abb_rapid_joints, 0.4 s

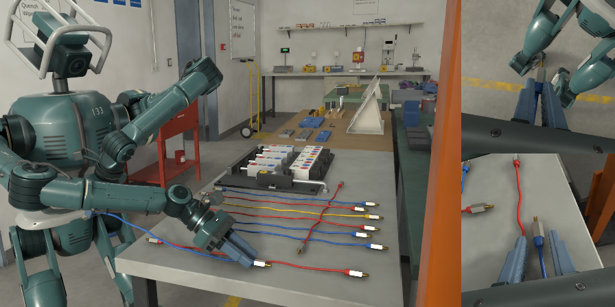R joints 80 -7 -101 63 -149 43 72, 612 181 19, 72 41 -55, 50 -87 0, 29. L joints 118 14 -119 117 -36 49 -84, 240 -27 75, -46 -24 -86, -44 90 -2, 10. Torso joints 338. Base. Camera 1206 -334 469, -76 60 -26, 63 78 -3
T_ROB_R: MoveAbsJ [79.9,-6.6,-101.5,63.1,-149.0,42.6,71.9], vmax, fine, tool0;
T_ROB_R: g_MoveTo 28.5;
T_ROB_L: MoveAbsJ [118.2,13.9,-119.2,117.2,-36.2,49.4,-84.1], vmax, fine, tool0;
T_ROB_L: g_MoveTo 10.3;
Set_torso [338.2];
Set_base [0.0,0.0,0.0];

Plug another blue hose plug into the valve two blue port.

T_ROB_R: MoveAbsJ [79.7,-6.8,-101.6,62.8,-148.9,42.6,71.8], vmax, fine, tool0;
T_ROB_R: g_MoveTo 0.0;
T_ROB_L: MoveAbsJ [118.1,13.9,-119.1,117.1,-36.2,49.5,-84.1], vmax, fine, tool0;
T_ROB_L: g_MoveTo 0.0;
Set_base [-0.1,0.1,0.0];
